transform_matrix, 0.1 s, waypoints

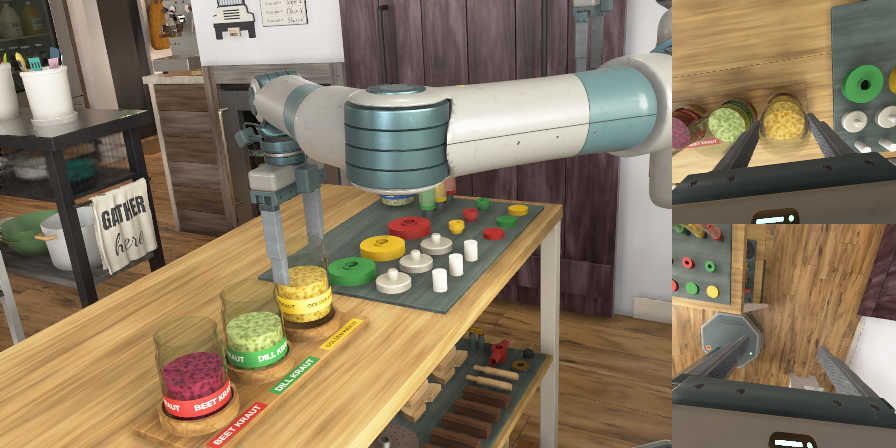R 348 -464 278, 0 0 -100, 0 -100 0, 128. L 569 427 121, 0 0 -100, 0 -100 0, 86. Base. Camera -35 1207 532, 53 -78 -34, -84 -53 -10
right matrix: 1.000 -0.001 -0.003 0.348 -0.001 -1.000 0.000 -0.464 -0.003 0.000 -1.000 0.278; gripper: 0.128
left matrix: 1.000 -0.004 0.000 0.569 -0.004 -1.000 0.000 0.427 0.000 0.000 -1.000 0.121; gripper: 0.086
base: 0.000 0.000 0.000

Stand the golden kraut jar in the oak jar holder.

right matrix: 1.000 -0.001 -0.002 0.348 -0.001 -1.000 0.001 -0.465 -0.002 -0.001 -1.000 0.278
left matrix: 1.000 -0.003 0.000 0.569 -0.003 -1.000 -0.003 0.427 0.000 0.003 -1.000 0.107; gripper: 0.076
